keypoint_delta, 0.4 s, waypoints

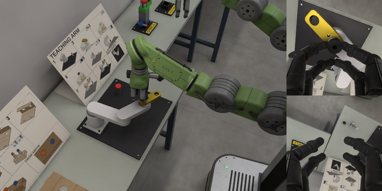R 174 842 1121, -1 100 -1, -5 -1 -100, 38, tips 18 -27 146, 18 27 147, -18 26 146, -18 -26 147. L -11 944 720, 1 100 0, -19 0 -98, 22, tips 18 19 146, 18 -19 146, -18 -6 141, -18 6 141. Base. Camera 1155, 0 80 61, 100 0 0

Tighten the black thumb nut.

R500500500500500504500500495i500501500m500500500r500500500 L510500513483500529517500468t500486495i500520492m500506498r500494498 B500500500
